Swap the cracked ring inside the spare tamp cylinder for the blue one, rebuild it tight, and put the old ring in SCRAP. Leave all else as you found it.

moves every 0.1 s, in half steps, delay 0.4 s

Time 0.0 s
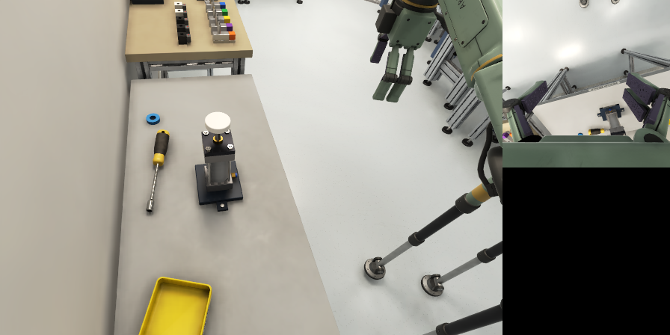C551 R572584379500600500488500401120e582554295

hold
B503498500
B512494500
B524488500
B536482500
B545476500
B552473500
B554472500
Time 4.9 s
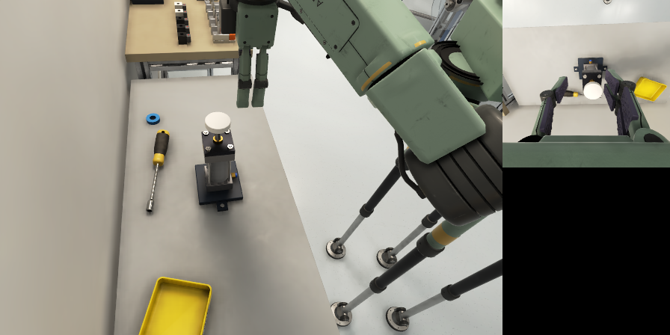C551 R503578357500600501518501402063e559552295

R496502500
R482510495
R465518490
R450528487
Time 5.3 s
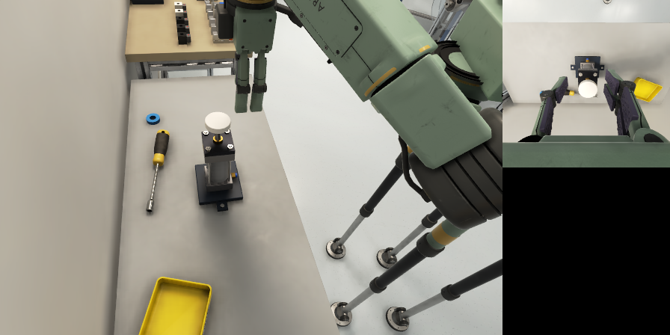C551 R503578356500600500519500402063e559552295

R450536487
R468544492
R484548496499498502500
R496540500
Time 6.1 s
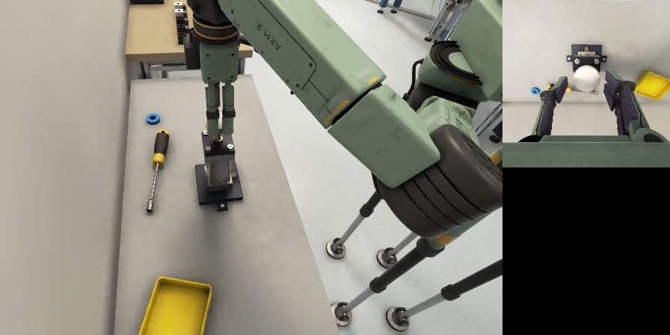C551 R491590353500600500520500402063e554558295

hold
hold
hold
R500500500500500500492
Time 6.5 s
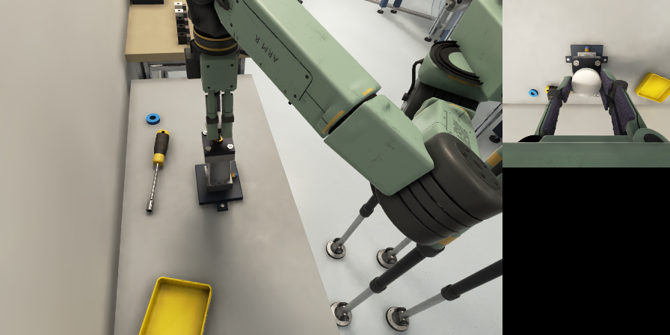C551 R491593353501600500520500402046e553560294

hold
hold
hold
R500500500499500502504
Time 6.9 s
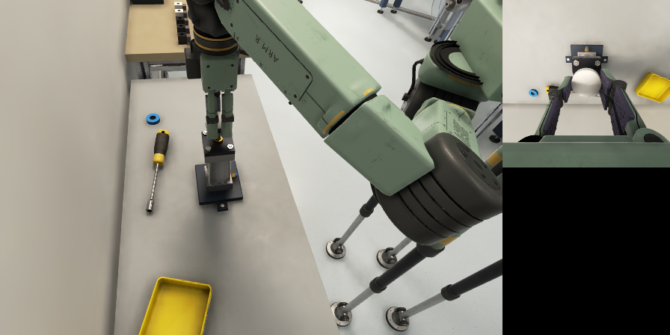C551 R491593353500600500520500402045e554560294

hold
R500500500500500500500
hold
R500490500
R500470500
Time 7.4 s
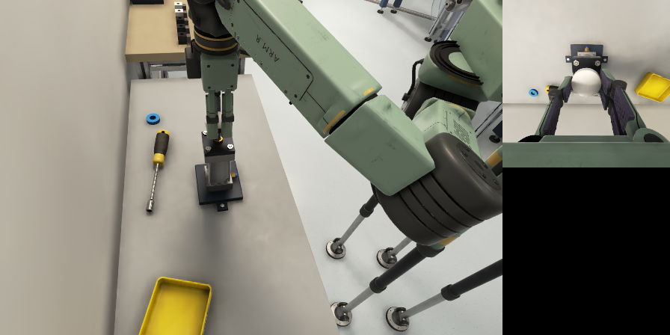C551 R491593353500600500520500402045e554560294

R500452500
R500446500
R500454500
R500468500e502478508
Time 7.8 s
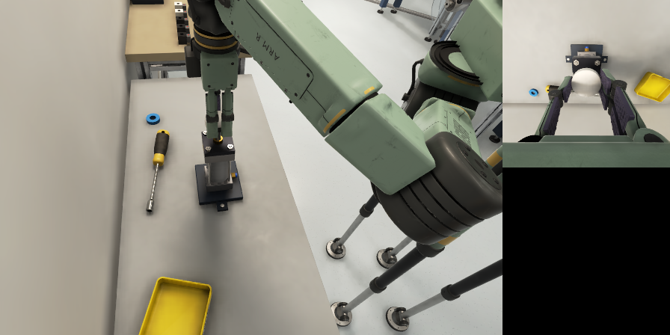C551 R491591353500600500520500402045e554560294

R500478500
R500482500
R500486500
R500494500
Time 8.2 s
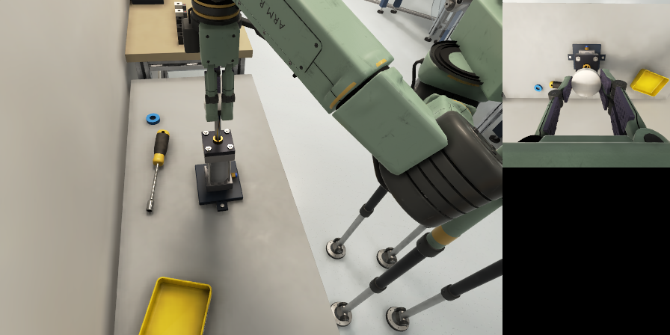C551 R491581353500600500520500402045e553554297

R500500500
hold
hold
hold
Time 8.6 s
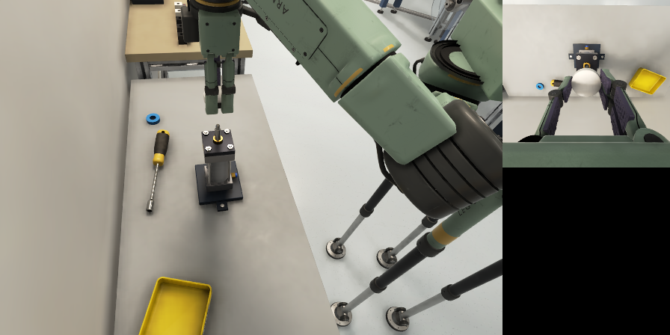C551 R491578353500600500519500402045e553552298

R507502479
R514502453
R521506427502498501500e557502467
R527514412500498500500e576494464
R531526401e576512460
R532540399e577516462
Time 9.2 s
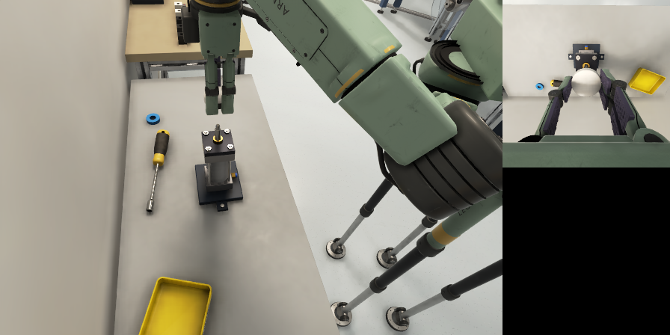C551 R492579350500600500519500402045e556554295

R529556404e579514468
R527568412498498499500e569528469
R523578428e552546471
R519590440500498500500e546550475
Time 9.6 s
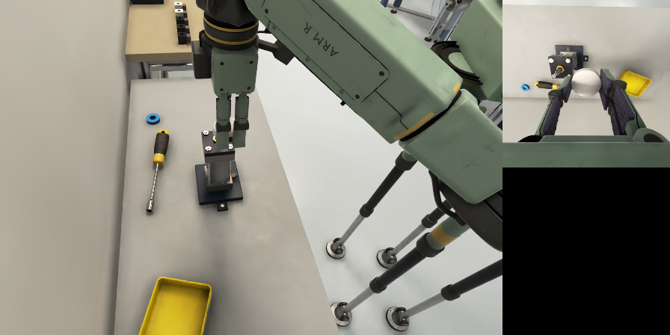C551 R498583330500600501520501402045e573555287

R514598453e536552479
R512606461e531560480
R508606473
R505606482
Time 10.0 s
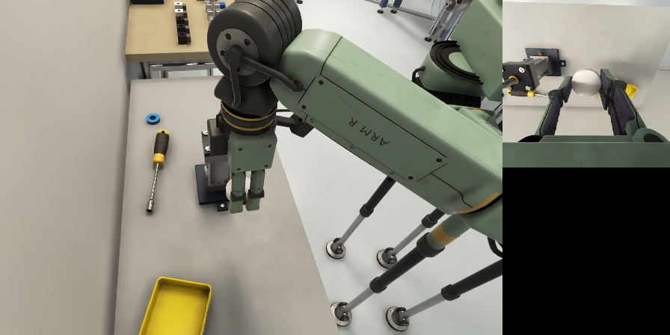C551 R504599313500600500521500402045e586564281

R505592491500498500500
R503572495
R501552498
R500534500499500502517
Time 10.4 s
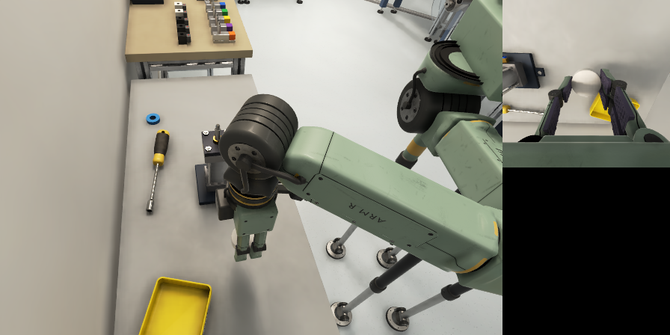C551 R506622305500600501522501402045e591577277

R500516500
hold
hold
hold
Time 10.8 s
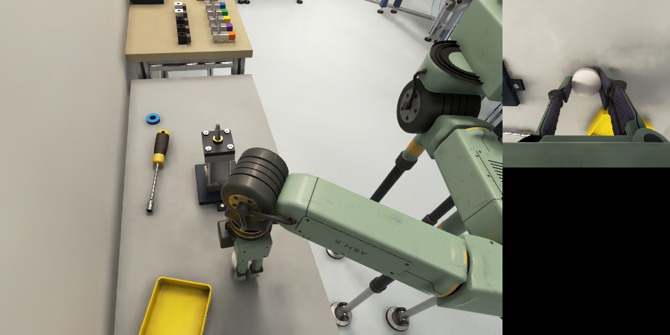C551 R506637304500600501523501403045e592583276

hold
hold
hold
hold
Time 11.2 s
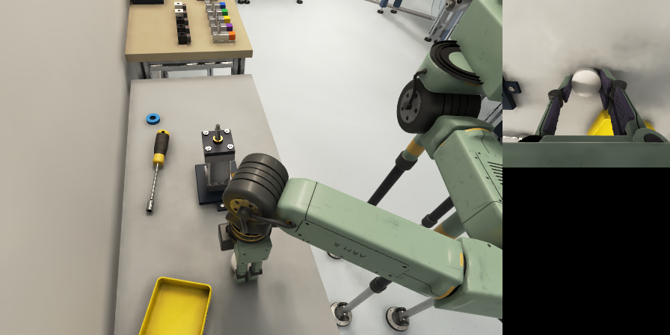C551 R506638304499600500523501403046e593584276

hold
hold
hold
R500476500500500500460
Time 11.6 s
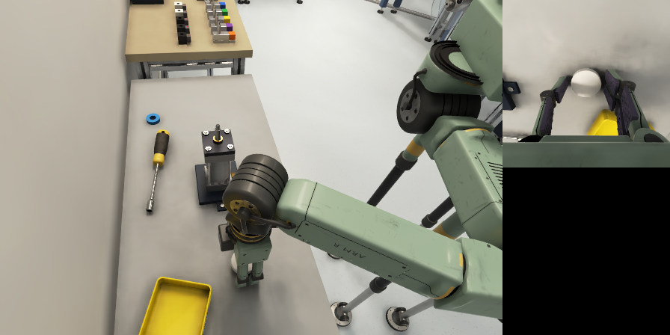C551 R506638304500600500522500403063e593584276

R500450500500500500460
R498424504500500500460
R495406509501500498460
R491396516501500498464
R487392527500502500500
R482394542
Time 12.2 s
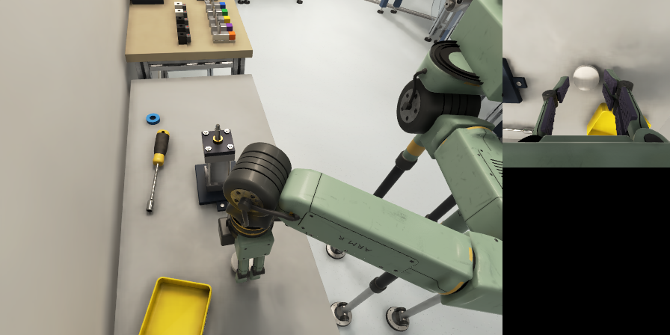C551 R506628304499600500522500403051e592579277

R475404555
R466418571
R461434584500502500500
R458452595
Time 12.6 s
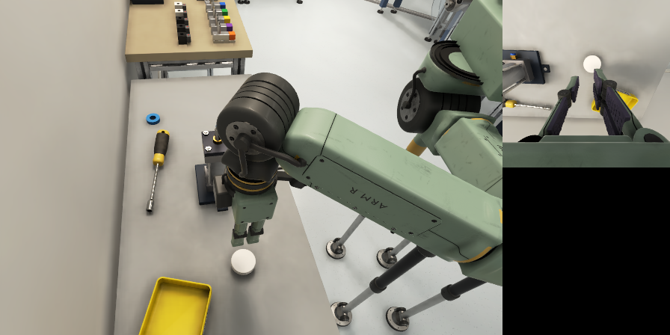C551 R504605310499600500522500402016e586566280

R455470596
R457484593e432470543
R463496580500502500500
R477506556
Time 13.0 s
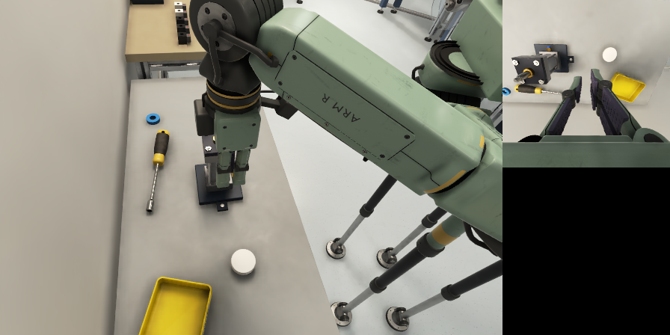C551 R496590327500600500521500402015e572556287

R486512531
R493510512
R498504504
hold
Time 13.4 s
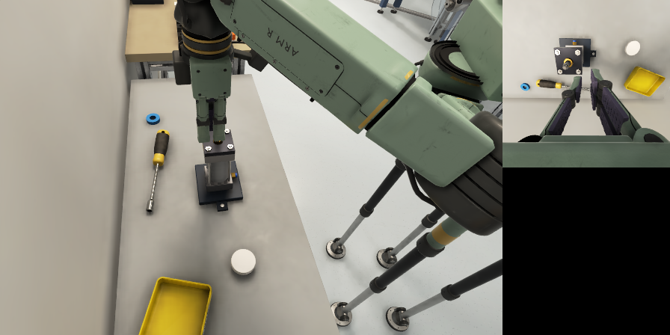C551 R488588344500600500520500402015e561552294

hold
hold
hold
hold
hold
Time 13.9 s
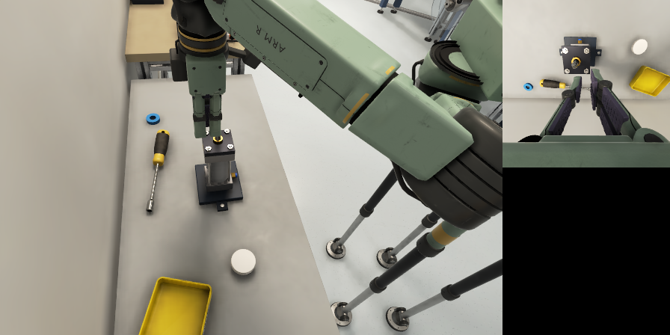C551 R487590346500600500520500402015e558552295

R503516499
R503536499
R502548501
R502550501
R500538500
R498524499
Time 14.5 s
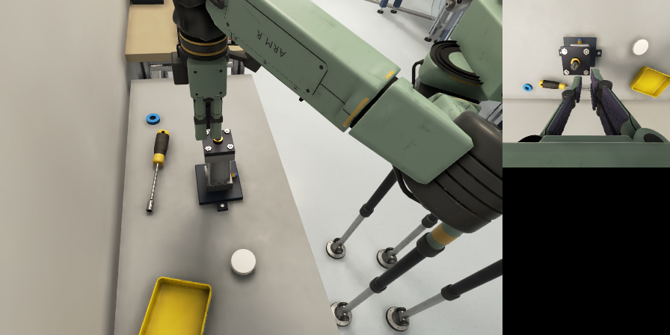C551 R487593346500600500520500402015e558554294

R500516500
R500512500
R500506500
hold
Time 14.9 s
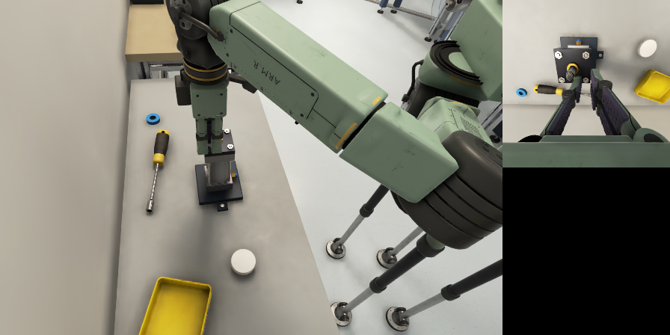C551 R487602346500600500520500402015e558558292

hold
R499502502500500500492
R498502504500496500500
R496500503500470500500
R497500501500444500500
R498500499500432500500e510470507
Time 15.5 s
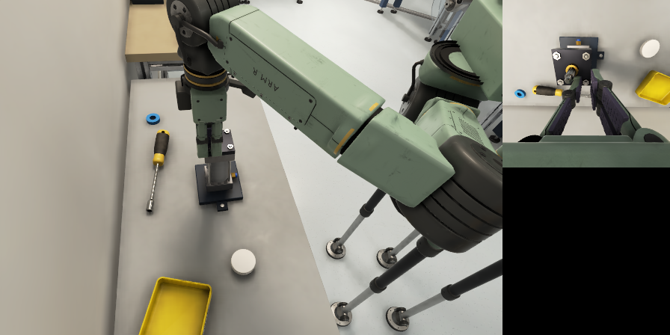C551 R487603346500600500520500402015e558559292

R498500499500440500508
R501500498500504500500
R502500496500574500500
R501502498500608500500
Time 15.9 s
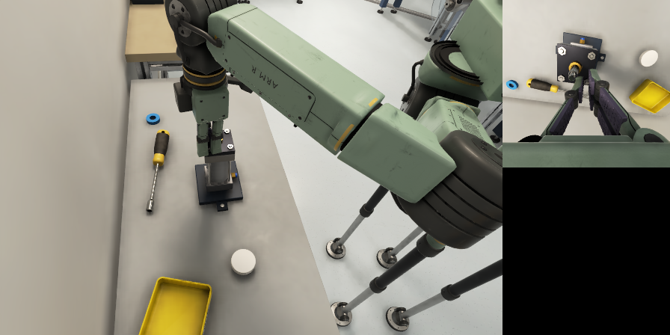C551 R487603347500600500540500408008e558557293

R500502500500614500500
R499500502500612500500
R499502502499598502491e489524499
R501502503499520502500
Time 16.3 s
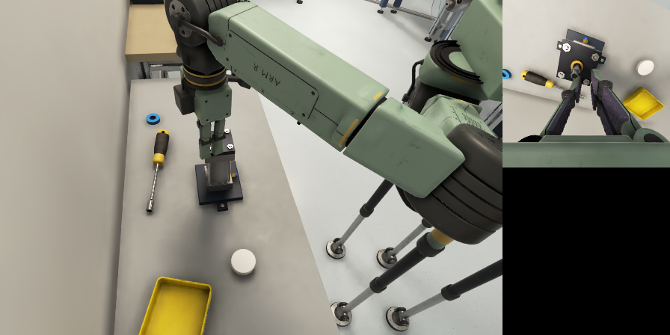C551 R487603346500600500528500404016e558559292

R502502501498436499500
R500500500501396498500
R498500499500386500500
R498500499500388500500
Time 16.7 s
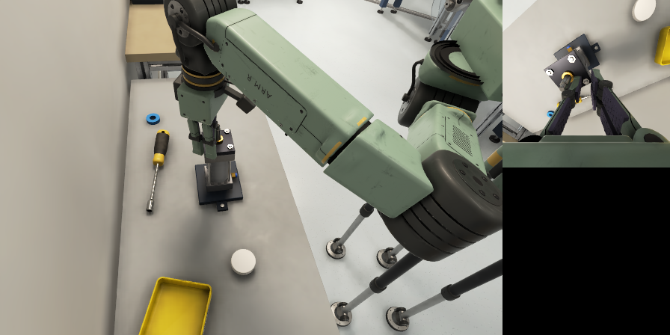C551 R487603347500600500459500409014e556564292

R498500499500402500508e513460509
R499500497500480500500
R501500498500566500500
R501500498500606500500
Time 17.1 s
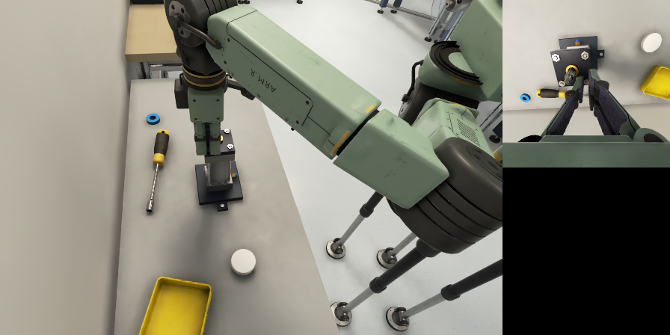C551 R487603347500600500532500405007e558557293

R500500500500614500500
R501500503500612500500
R499500502499598502492
R499502502499520502500e500500500
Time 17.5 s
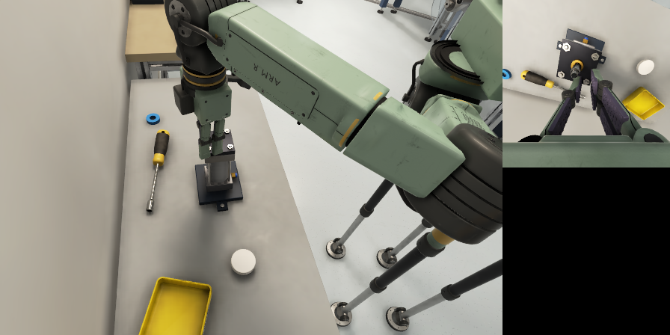C551 R487603346500600500539500408015e559556293

R501502503500432500500
R502500501501394498500
R498500499501386498497
R498500499500386500500
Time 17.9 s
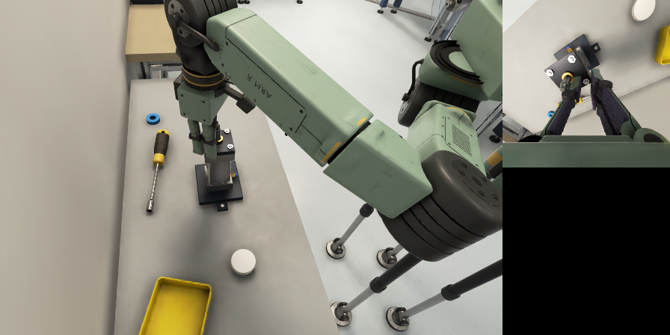C551 R487603346500600500459500409015e555565291

R498500499498402499508e516462509
R499500497500484500500
R501500498500568500500
R501500498500606500500
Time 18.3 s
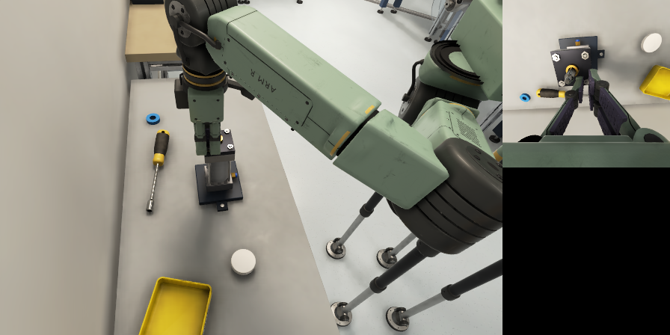C551 R487603347500600501533500406007e558557293

R500500500500614500500
R500500500499612502500e487532495
R499500502499596502491
R501500503500518500500
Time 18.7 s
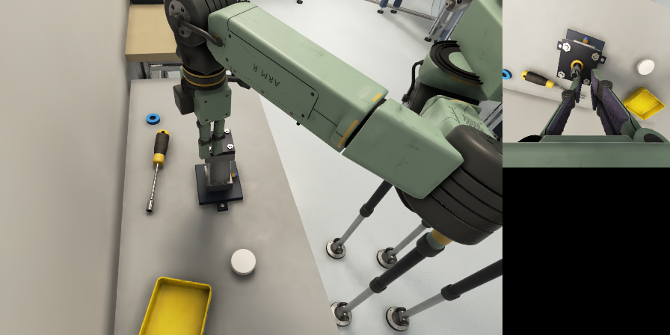C551 R487603346500600500528500404016e558559292

R501502503501434498500
R500500500498394499500
R498500499500388500500e516458509
R498500499500388500500
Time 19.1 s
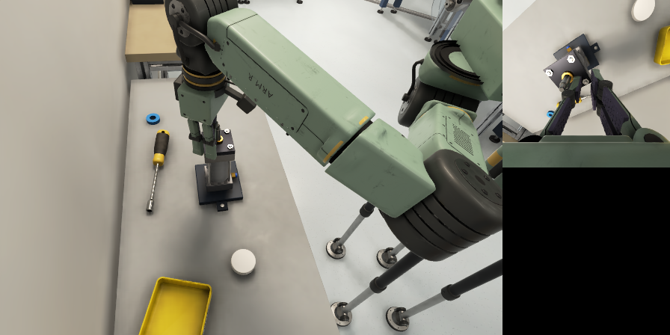C551 R487603347500600501458500409014e556564291

R498498499500402500508
R501498498500484500500
R502500496500566500500
R501502498500604500500
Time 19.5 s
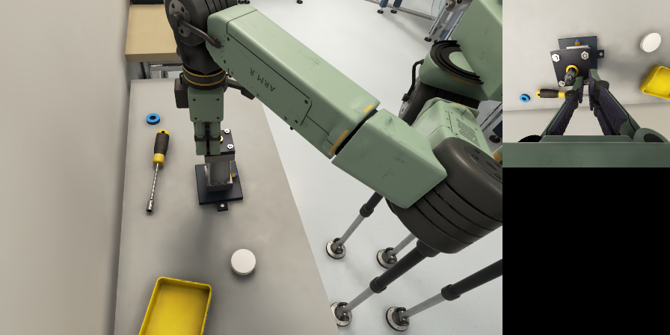C551 R487603347500600500534500406007e559556293

R499500502500610500500
R499500502499610502500e486530497
R500500500499598502491
R502500501500522500500
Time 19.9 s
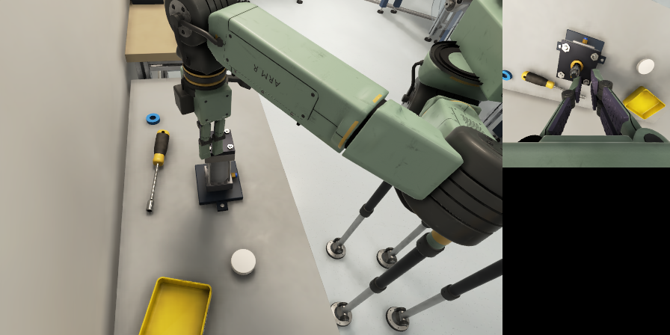C551 R487603346500600500527500404016e558560292

R501502503499434497500
R499500502498394499500
R498500499500386500500e517458507
R498500499500386500500
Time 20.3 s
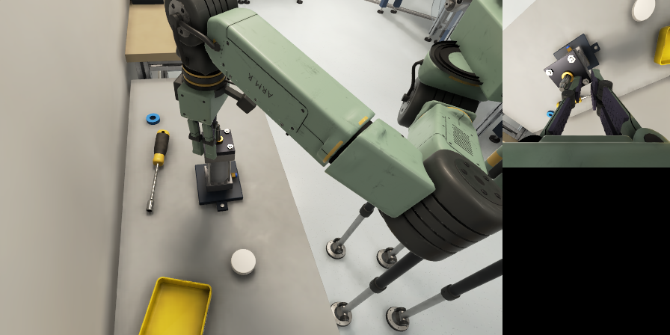C551 R487603346499600500460500408015e556564291

R498500499500400500508
R501500498500482500500
R501500498500568500500
R501500498500606500500
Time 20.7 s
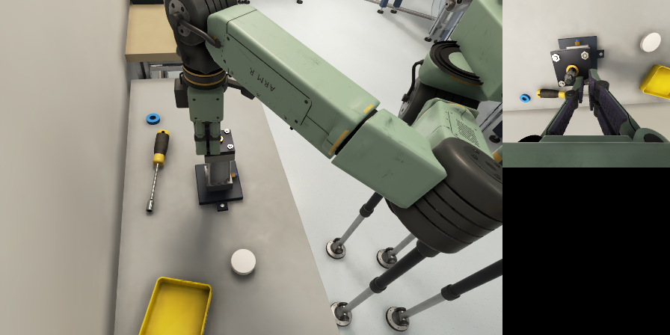C551 R487603347500600500533500406007e558556293

R500500500499614502500
R499500502499612502500e486530497
R499500502500598500491
R501500503500520500500
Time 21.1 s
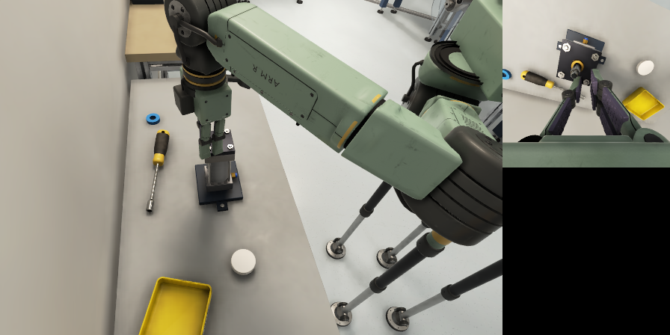C551 R487603346500600500528500404015e557560292

R502500501500434500500
R502500501498394499500
R498500499500386500500e514458508
R498500499501388498500
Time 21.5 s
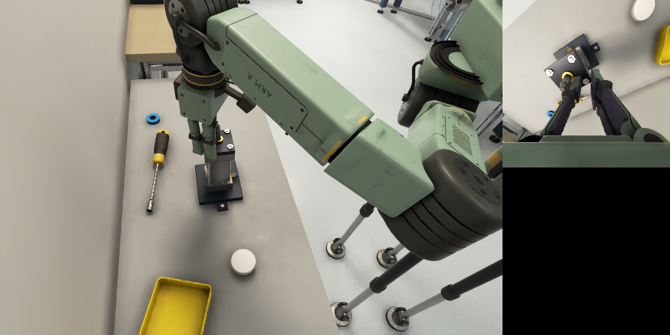C551 R487603346500600501458501409014e555564292

R498500499500398500500
R498500499500436500500
R500500500500476500500
hold
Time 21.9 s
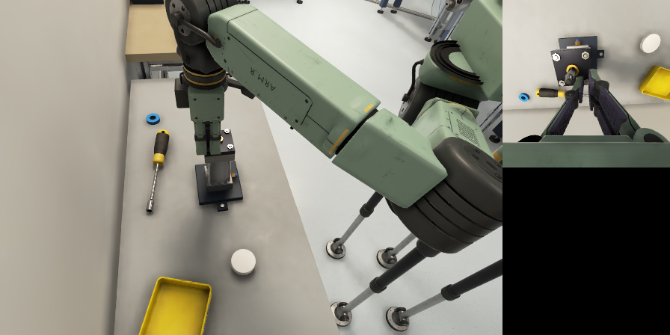C551 R487603347500600500524500403007e558558292

hold
R501500498500548500508
R502500496500594500500
R499500497500612500500e489536492
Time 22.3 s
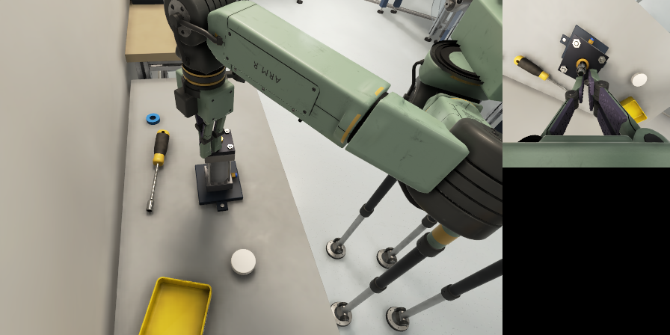C551 R487603347500600500567500426007e559554294

R499500502500612500500
R499500502499612502500
R500500500499596502492
R501500503500518500500
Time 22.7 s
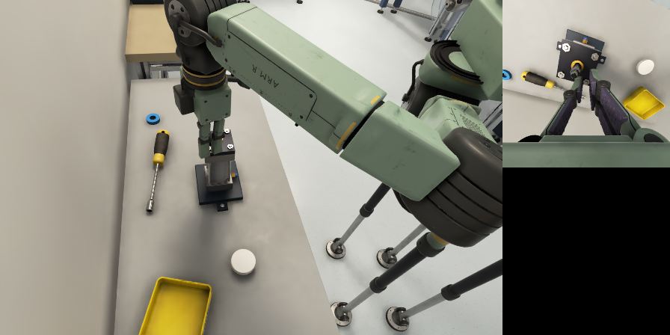C551 R487603346500600500528500404015e557559292

R501500503501434498500
R499500502500394500500e515460506
R498500499500386500500
R498500499500386500497
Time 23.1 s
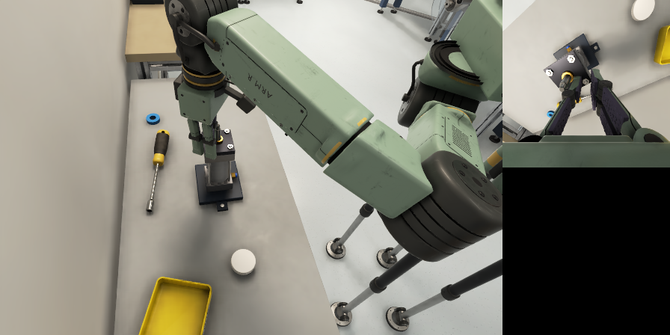C551 R487603346500600500458500409012e555565291

R498500499500402500508
R499500497500480500500
R499500497500566500500
R501500498500604500500
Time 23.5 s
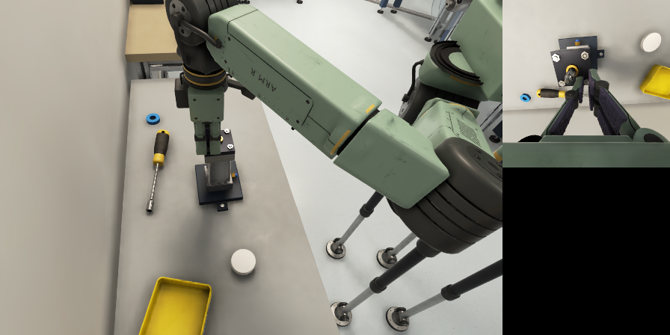C551 R487603347500600500522500402007e558559292

R502500501500612500500e487530495
R499500502499614502500
R499500502499596502491
R501502503498520499500
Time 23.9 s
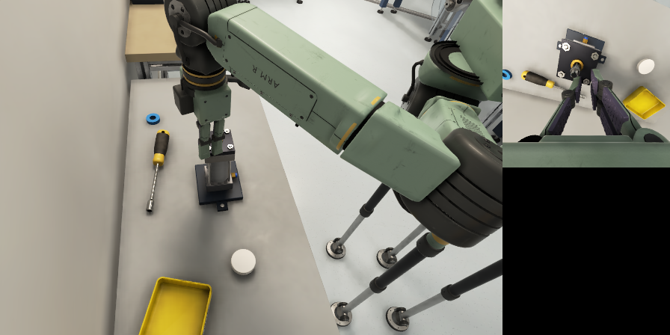C551 R487603346500600501529501404015e557560292

R502500501499434497500
R500498500500394500500
R498498499500388500500
R498498499500388500500e515456510
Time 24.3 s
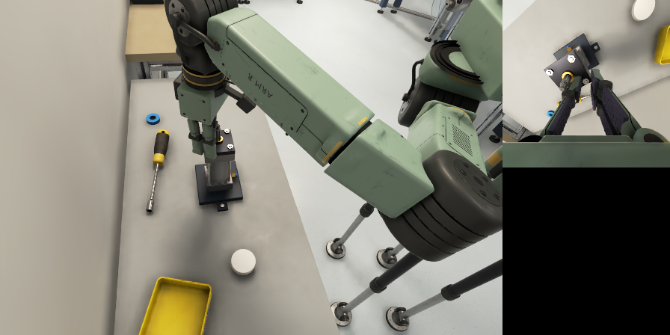C551 R487603346500600501458500409012e555564292

R498498499500402500508
R499498497500482500500
R500498496500566500500
R501500498499606502500
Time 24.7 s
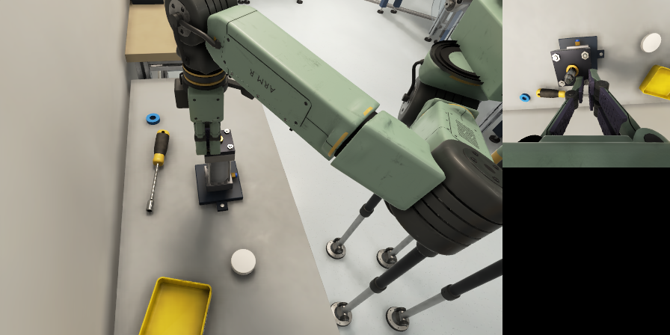C551 R487603347500600500523500403007e557560292

R501502503499612502500
R501502503500612500500
R500502500500598500492e489522499
R502500501498520499500
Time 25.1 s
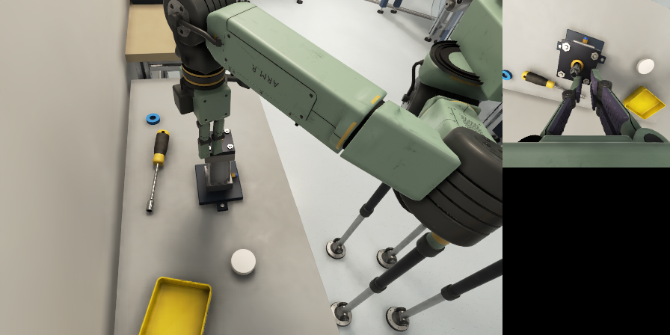C551 R487603346500600501528500404015e557560292

R501498503498434499500
R499500502500394500500
R498500499500386500497
R498500499500386500500
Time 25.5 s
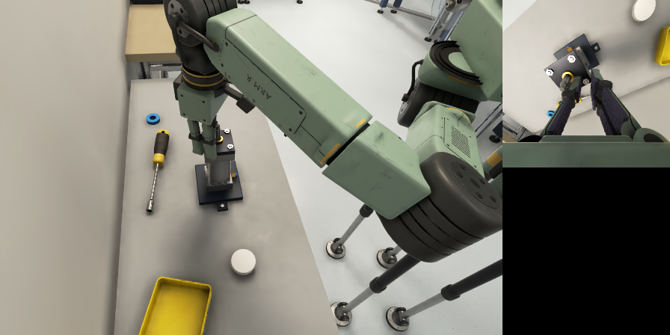C551 R487603346500600501458500409013e555564292

R498500499500404500508
R499500497500482500500
R501500498500566500500
R501500498500606500500e490532493
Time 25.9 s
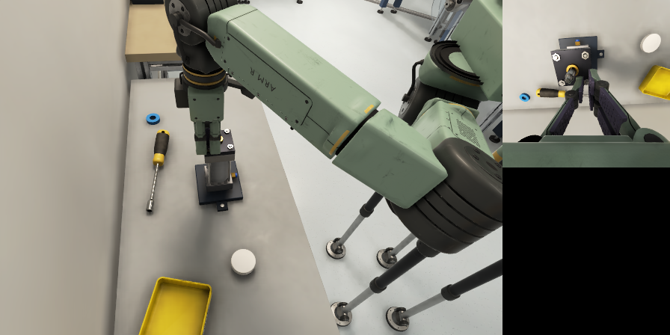C551 R487603347500600500533500406007e558557293

R500500500500612500500
R499500502499612502500
R499500502500596500492
R502500501500518500500
